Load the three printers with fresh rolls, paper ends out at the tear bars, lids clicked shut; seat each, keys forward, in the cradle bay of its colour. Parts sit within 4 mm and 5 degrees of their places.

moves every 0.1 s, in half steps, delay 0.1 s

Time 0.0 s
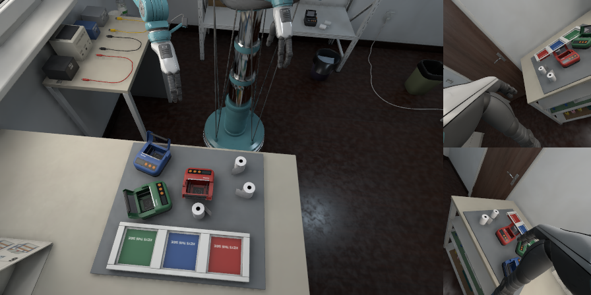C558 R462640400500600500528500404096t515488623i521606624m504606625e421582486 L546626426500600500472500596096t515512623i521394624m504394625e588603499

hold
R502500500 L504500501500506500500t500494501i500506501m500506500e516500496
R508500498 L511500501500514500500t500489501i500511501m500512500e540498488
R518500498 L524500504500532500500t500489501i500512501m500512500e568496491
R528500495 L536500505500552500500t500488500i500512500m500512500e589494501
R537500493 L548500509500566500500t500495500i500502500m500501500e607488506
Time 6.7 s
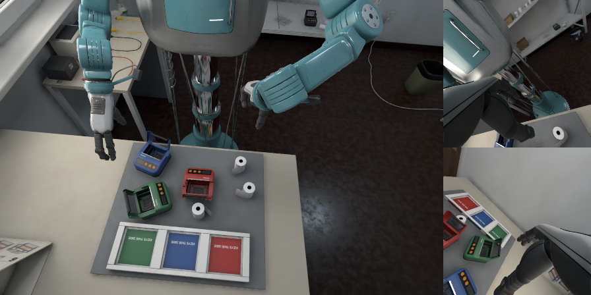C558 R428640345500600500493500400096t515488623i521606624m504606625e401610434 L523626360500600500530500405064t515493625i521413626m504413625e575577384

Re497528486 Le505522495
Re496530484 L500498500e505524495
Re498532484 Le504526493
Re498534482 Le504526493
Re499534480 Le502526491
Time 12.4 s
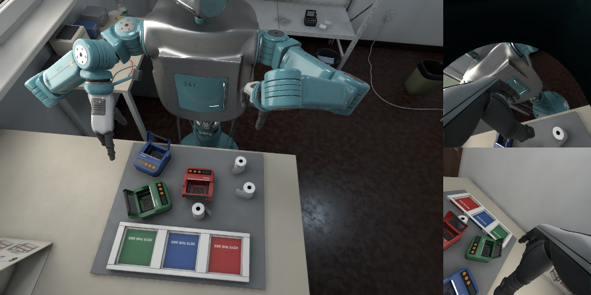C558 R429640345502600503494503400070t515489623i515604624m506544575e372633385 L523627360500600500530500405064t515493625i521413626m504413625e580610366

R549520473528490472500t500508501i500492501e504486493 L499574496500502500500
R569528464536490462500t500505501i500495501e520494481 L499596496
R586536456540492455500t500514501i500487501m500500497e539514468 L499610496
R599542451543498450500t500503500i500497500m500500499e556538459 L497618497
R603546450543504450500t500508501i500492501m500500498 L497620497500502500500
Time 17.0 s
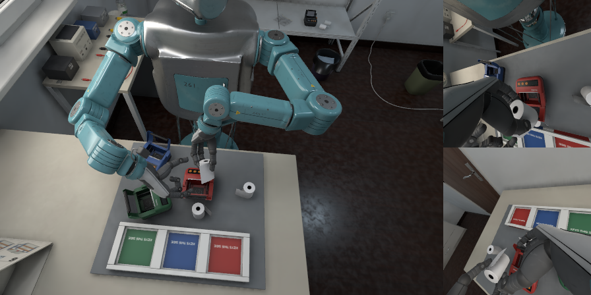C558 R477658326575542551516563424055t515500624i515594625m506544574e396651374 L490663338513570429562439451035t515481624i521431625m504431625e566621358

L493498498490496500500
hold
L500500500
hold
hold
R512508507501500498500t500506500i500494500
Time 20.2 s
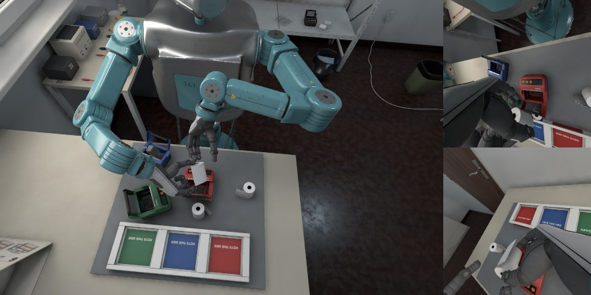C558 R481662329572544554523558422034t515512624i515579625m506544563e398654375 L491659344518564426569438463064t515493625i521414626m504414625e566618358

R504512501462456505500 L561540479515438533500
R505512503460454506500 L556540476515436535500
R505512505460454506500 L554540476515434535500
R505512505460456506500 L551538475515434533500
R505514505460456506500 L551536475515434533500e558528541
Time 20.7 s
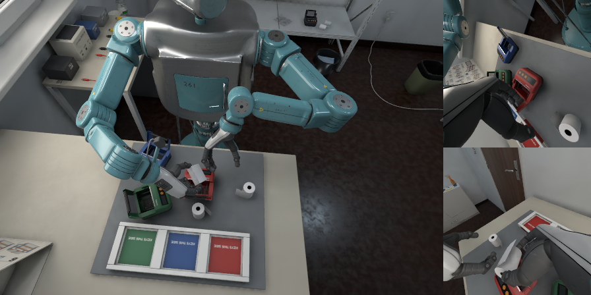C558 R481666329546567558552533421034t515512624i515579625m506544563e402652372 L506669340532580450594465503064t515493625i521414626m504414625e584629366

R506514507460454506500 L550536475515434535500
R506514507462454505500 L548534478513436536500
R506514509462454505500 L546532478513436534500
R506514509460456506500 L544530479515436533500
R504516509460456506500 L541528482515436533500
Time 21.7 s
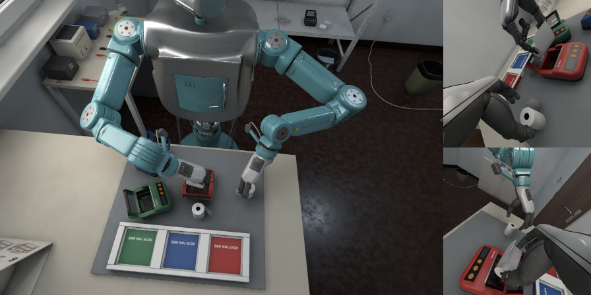C558 R482676332503599514597500477034t515512624i515579625m506544563e405652371 L527685332504600498548500588064t515493625i521414626m504414625e603641386

R501522504483480504500 L501502498501492506500
R500518502490488500500 L502500500500496502500
R502516501
R500512500t502514499m500501499 L498500500
R500508500500500500500
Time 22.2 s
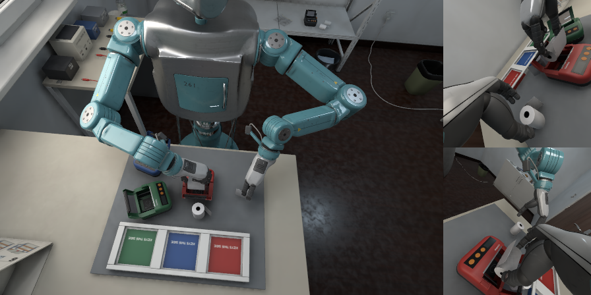C558 R482681332500600500600500493034t515512624i515579625m506544563e404654372 L528685332500600500541500591064t515493625i521414626m504414625e603641387

L500500500
hold
hold
R502514500500500510500
R504530501501498520500
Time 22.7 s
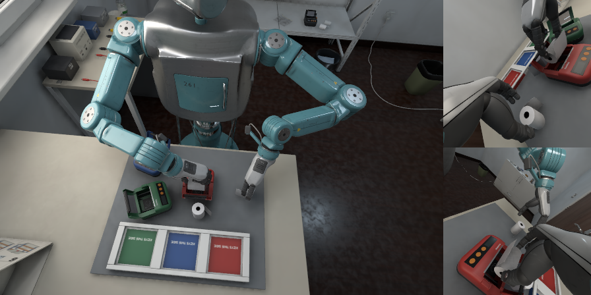C558 R482682332499600500600501493035t516513625i515579625m506545562e404654372 L527685332500600500541500591064t515493625i521414626m504414625e603641386

R504532501
R500524500500500506500
R498516500
R500510500
R506506499501500498500
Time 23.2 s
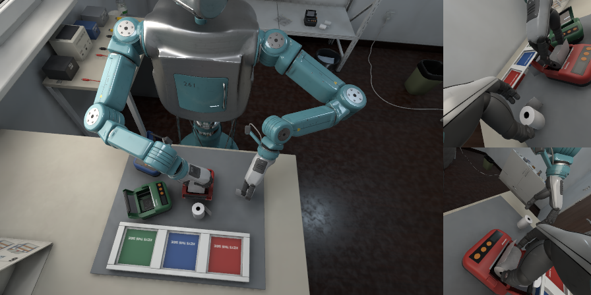C558 R482689332490600500599510494035t516513625i515579625m506545562e407654372 L527685332500600500541500591064t515493625i521414626m504414625e603641386

R508504500503500497500
R502506501504500493500
R496508501503502489500
R494510500503502489500
R494510501504500491500
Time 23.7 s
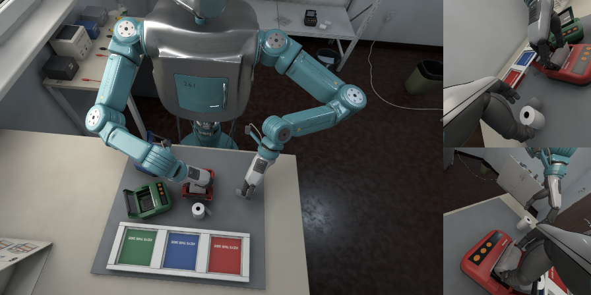C558 R483691332497600503600504493035t516513625i515579625m506545562e407656373 L527685332500600500541500591064t515493625i521414626m504414625e603641386

R497510503t500514498
R498506500
R500504500
hold
hold
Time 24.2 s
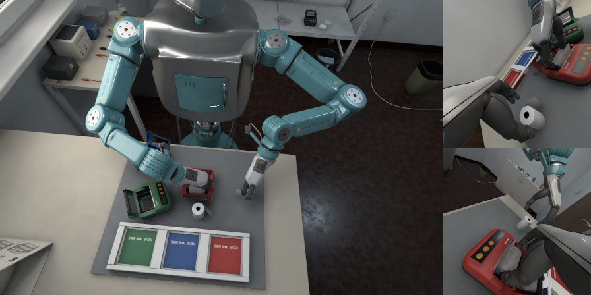C558 R483693332499600505600501494035t516513624i515579625m506545562e406659374 L527685332500600500541500591064t515493625i521414626m504414625e603641386

hold
R500498500t500507500i501493500
Rt501500500i500499500
R500496500t500499500i500501500
R500494500t500499500i500501500
R500488500496500499500t500498500i500502500
R498480500491500498500t500497500i500503500
R497460495t500498500m500499504
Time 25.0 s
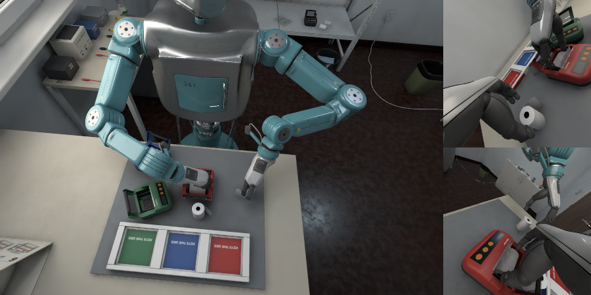C558 R483691332500600503600501494038t516510624i515581625m506545562e405658374 L527685332500600500541500591064t515493625i521414626m504414625e603641386

R497442488m500499506
R499436469m500500506
R498442451m500500506
R495460437t499501500m500500506
R496480433m500499505
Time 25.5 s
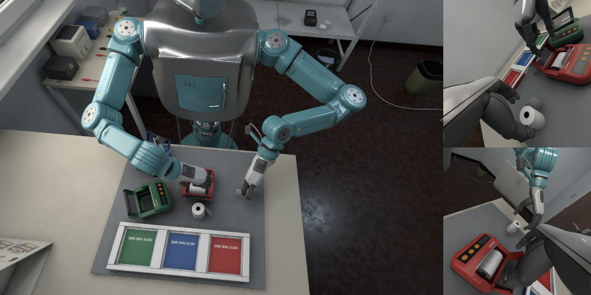C558 R482678326500600501600500494041t516508624i515584625m506544569e408650370 L527685332500600500541500591064t515493625i521414626m504414625e603641386

R497508445
R497530464
R497542480
R499544494
R502534516
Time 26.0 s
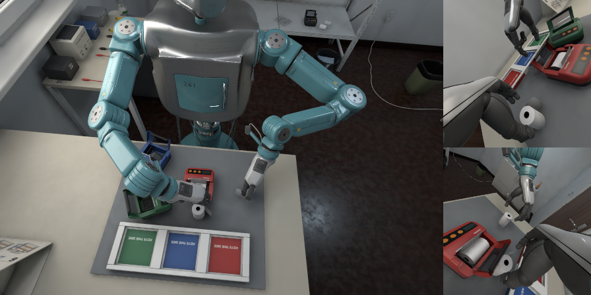C558 R481680314500600501600500494039t515509624i515584625m506543574e415647367 L527685332500600500541500591064t515493625i521414626m504414625e603641386

R503520536
R503508553e459524516
R505504561
R505504563500500500500
R504508557
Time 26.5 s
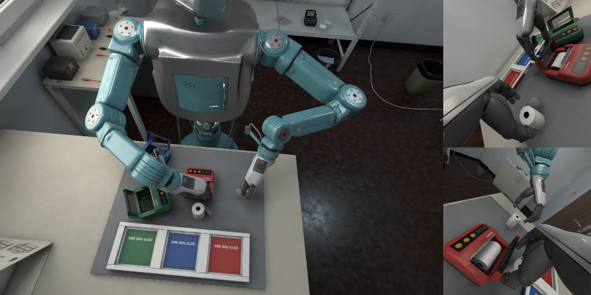C558 R482686324500600500600500494039t515509624i515584625m506543574e408653371 L527685332500600500541500591064t515493625i521414626m504414625e603642386

R503510545
R501510531
R502512518
R502514508
R500514502
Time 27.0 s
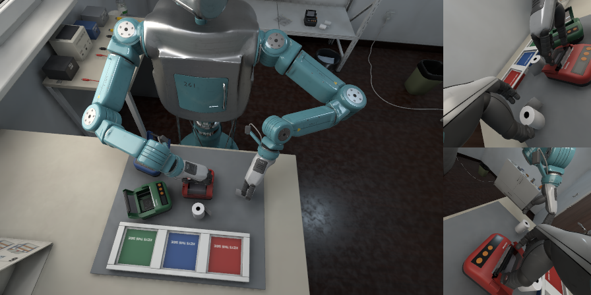C558 R482688334500600500600500494039t515509624i515584625m506543574e403658374 L527685332500600500541500591064t515493625i521414626m504414625e603641386

R500514500
R500520498
R498526499
R498530499t500501500i500501500
Ri500502500
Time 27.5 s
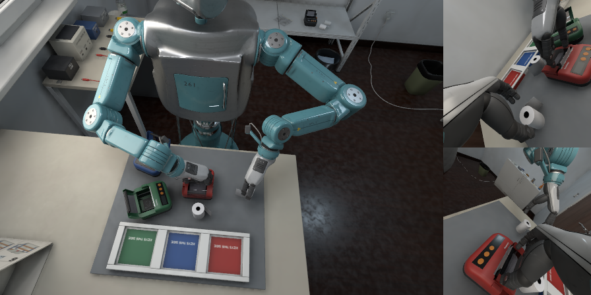C558 R483689335500600500600500494040t515508624i515583625m506543574e404658375 L527685332500600500541500591064t515493625i521414626m504414625e603641386

R496518499t500502500
R496496499
R498468499t500502501
R500440498
R500440500
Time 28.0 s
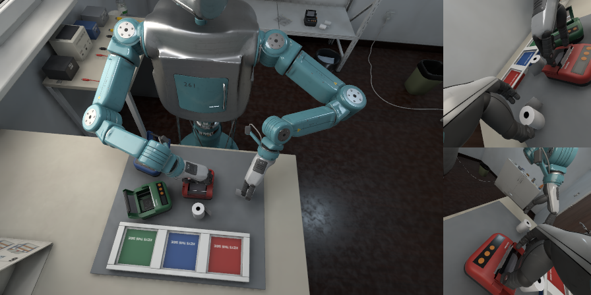C558 R482687335500600501600500494040t515509624i515585625m506543574e403658374 L527685332500600500541500591064t515493625i521414626m504414625e603642386

R500460500t500499500
R500480498
hold
Ri500499500
hold
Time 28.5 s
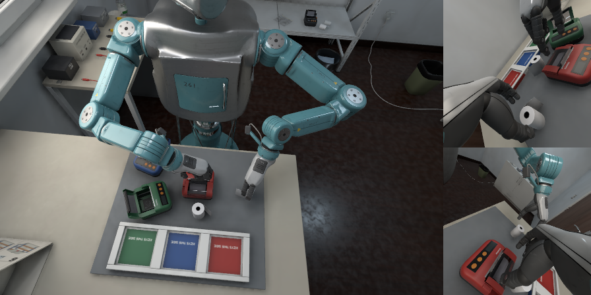C558 R482678334500600500600500494040t515509625i515585625m506543574e404653372 L527685332500600500541500591064t515493625i521414626m504414625e603642386

L500504500t500498500i500501500m500503500
L500518500t500495500i500504500m500505500
L500532500m500505500e501506504
L500540500t500496500i500504500m500505500e501508504
L500540498t500496500i500504500m500505500
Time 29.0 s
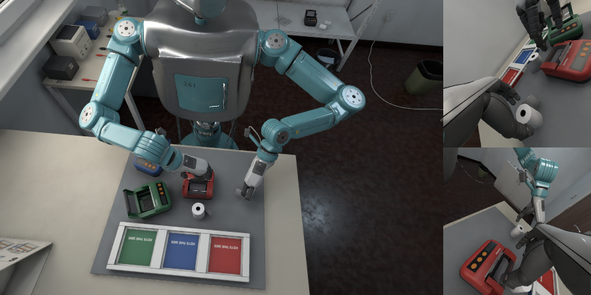C558 R482678334500600500600500494040t515509625i515584625m506543574e404653372 L528690332500600500541500591056t515489625i521418626m504419626e603642387

L500534500t500496500i500504500m500505500
L500522500t500496500i500505500m500505500
L500510500t500496500i500505500m500505500
Lt500496500i500506500m500505500
Lt500496500i500506500m500506500
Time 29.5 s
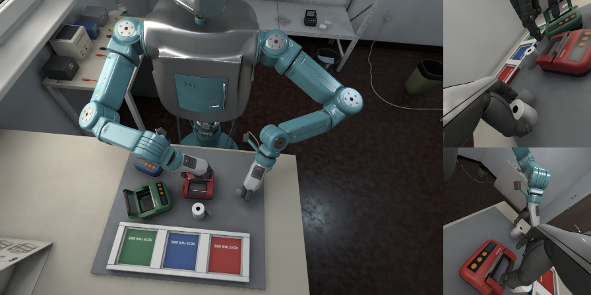C558 R482678335500600500600500494040t515509625i515584625m506543574e404653372 L528696332500600500541500591043t515484625i521424626m504426626e603645387

Lt500495500i500507500m500506500
Lt499500500i500502500m500506500
Lt500497499i500503499m500501499
R500500502t500497500i500504500 Lt500491499i500506499m500501499
R499496504498492500500t500491500i500510500 L500496500t501485497i500508498m500502498
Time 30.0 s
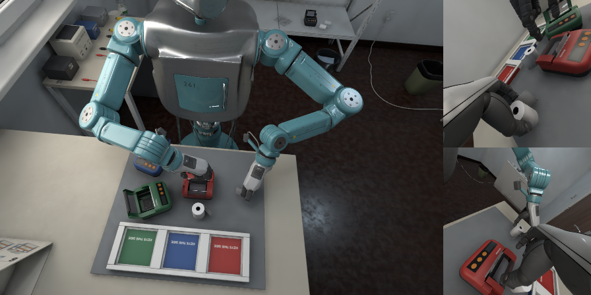C558 R482678335500600500600500494040t515509625i515584625m506543574e404653372 L528696332500600500541500591038t515483625i521429626m504431626e603645387

R498494507495480503500t500491500 L500488500t501485497i499509498m500504499
R497486513491460506500 L500480500t502485497i499510497m500505498
R495480520488442511500 L496472501500500502500i499511498
R492474525484430512500 L488462503501502504500m501505499
R490472527483426513500 L479454507504504507500
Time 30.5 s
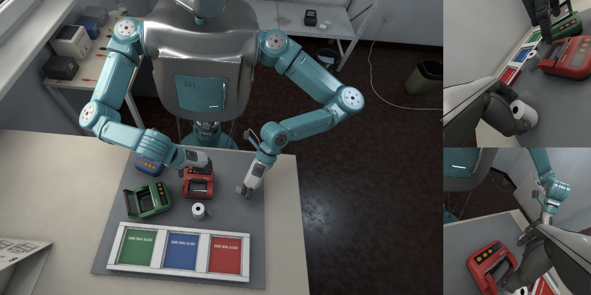C558 R481675338496600492596506527054t515500625i515594625m506543574e406650370 L527691332499600500541500591035t515481624i521429626m504432625e603644387

R491468531483424515500e518452481 L460454512511508518500
R489466532483422515500e507428480 L444458514518512531500
R487468532485422514500e504416483 L433464519524518539500
R487468532485424514500e503420489 L423464521527520543500
R487468532484424512500e505424495 L419468522528522547500
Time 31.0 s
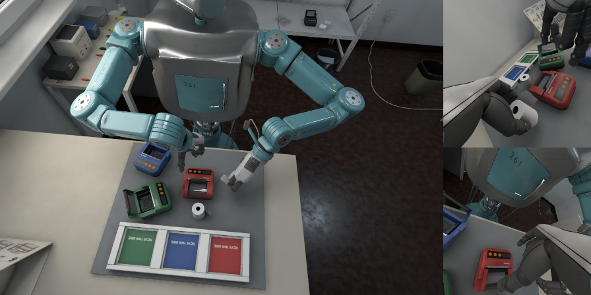C558 R478666345496596473554525580054t515499625i515594625m506543574e409635365 L513680336477596516551498586036t515481624i521429626m504431625e601642384

R487470530485424514500e506424499 L419472522529522549500
R486470528483424515500e506424500 L423476521529520549500
R488472528485422514500e509424504 L427480520528520547500
R487476524484422512500e506430509 L436484516525518541500
R489480521484426512500e507432513 L448488513522516538500
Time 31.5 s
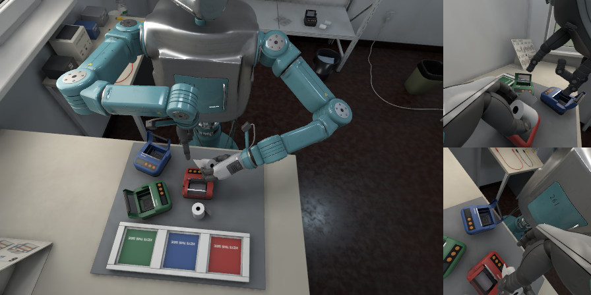C558 R475658352509591460486541590054t515499625i515594625m506543574e411615365 L491672343446571546567503574036t515481624i521429626m504431625e594650379

R492488516484432512500e504456509 L462492512518514533500
R496496509488438511500e507478504 L471496509515512525500
R500506500492456508500 L481498505511508518500
R503512497495474505500 L488498503507506513500
R503514497497488503500 L494500501506504509500
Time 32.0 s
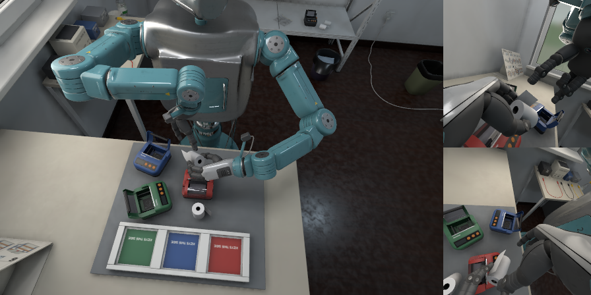C558 R474657355523588458440546565054t515499625i515594625m506543574e412604367 L482670345437550560573510568036t515481624i521429626m504431625e585660378

R503510495498496500500 L496500501
hold
L498500500500500500500
hold
hold
R507516496496504501500t500501499i500497500
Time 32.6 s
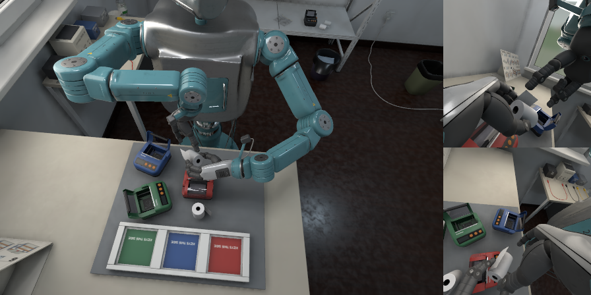C558 R475658354524588458437547562054t515499625i515594625m506543574e413606366 L481670346437546562574511567036t515481624i521429626m504431625e584662378

R515532494495506503500t500503499i500494500
R516536490495504505500t500504500
R511532485495504503500t500506500i500494500 L502500500
R505526486t500506500i500494500
R504518491t500505500i500494500
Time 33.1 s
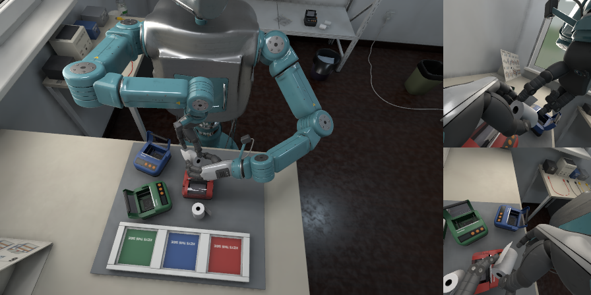C558 R478665352520587454438547563047t515504624i515588625m506543574e417609365 L481670346437546562574511567036t515481624i521429626m504431625e584662378

Rt500505500i500495500
Rt500505500i500495500
R500500500i500495500
Rt500504500i499500500
Rt500501500i500498500
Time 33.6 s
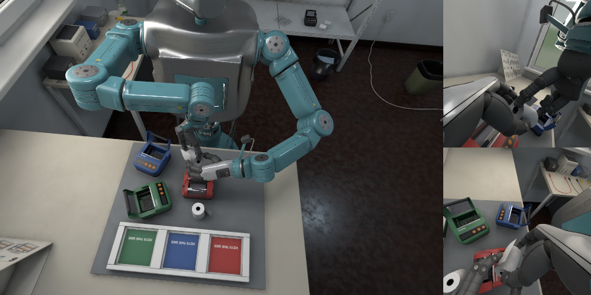C558 R478667351520586454439548563036t515511624i515581625m506543574e418610365 L481670346437546562573511567036t515481624i521429626m504431625e584662378

Rt500506500i501492500m500500498
Rt501511500i502487499m500500497
Rt501512499i501486498m500500497
Rt501514499i501485498m500500497 Lt501489498i500508498m500504498
Rm500500497 Lt500496500i500503500m500501500
